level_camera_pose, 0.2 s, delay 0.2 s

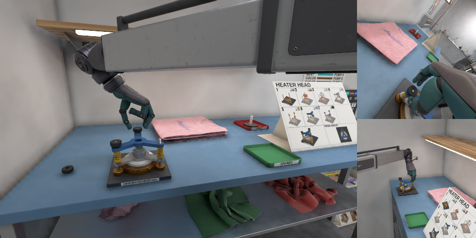R -131 167 528, 0 100 0, 94 0 33, 36, tips 14 22 122, 23 72 123, 7 73 123, -8 28 67, -17 31 58. Base. Camera 291, 1 26 96, 100 -2 0
R467542382500600500594500533036t500500500i500500500m500500500r500500500l500500500 B500500500

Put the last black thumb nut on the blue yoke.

R460537378500600500578500563048t501494500i500507501m500506500r499502508l499501509
